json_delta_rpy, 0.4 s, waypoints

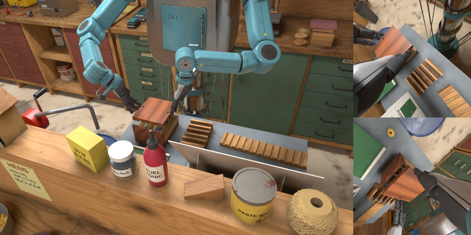R 407 -59 194, -20 92 -34, -46 -39 -80, 30, tips 55 104 74, 26 143 96, 4 153 102. L 361 129 167, 2 57 -82, 2 82 57, 29, tips 55 -104 74, 27 -143 97, 4 -153 102. Base. Camera 1152 414 835, -70 -32 -64, -37 93 -6

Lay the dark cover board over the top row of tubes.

{"right": {"position": {"x": -0.2, "y": 6.0, "z": -17.4}, "rotation": {"roll": 1.4, "pitch": -0.2, "yaw": -0.6}, "grip": 0.16, "thumb": {"thumb_x": 0.0, "thumb_y": 0.0, "thumb_z": -0.1}, "index": {"index_x": -0.1, "index_y": -4.1, "index_z": 4.7}, "middle": {"middle_x": 0.3, "middle_y": -7.0, "middle_z": 7.9}}, "left": {"position": {"x": -0.8, "y": -5.3, "z": -18.3}, "rotation": {"roll": -1.3, "pitch": 0.0, "yaw": -0.4}, "grip": 0.35, "index": {"index_x": 0.1, "index_y": 0.0, "index_z": 0.0}, "middle": {"middle_x": -0.2, "middle_y": -10.3, "middle_z": -15.2}}, "base": {"forward": -0.3, "left": 0.6, "turn_left": 0.0}}
